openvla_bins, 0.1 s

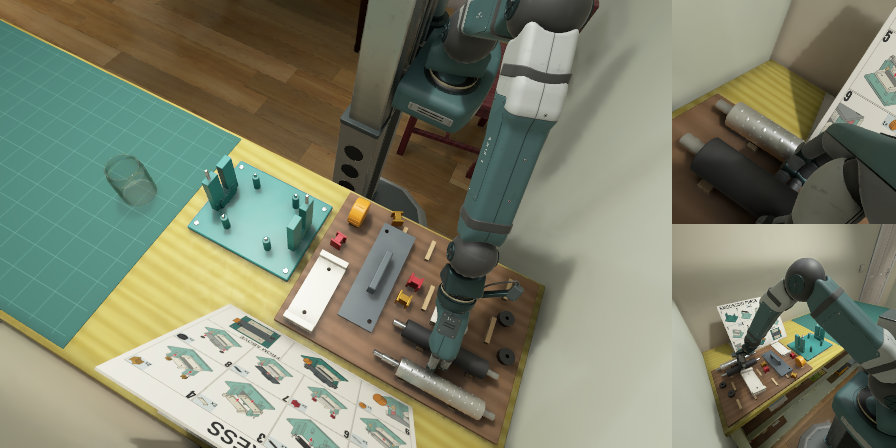R 217 246 741, 17 48 86, -47 81 -36, 32, tips 15 24 124, 21 71 125, 4 71 125. Base. Camera 790, 9 -45 -89

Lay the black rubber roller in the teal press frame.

129 123 120 128 128 128 46 128 128 128 128 128 128 128 128 128 128 128 128
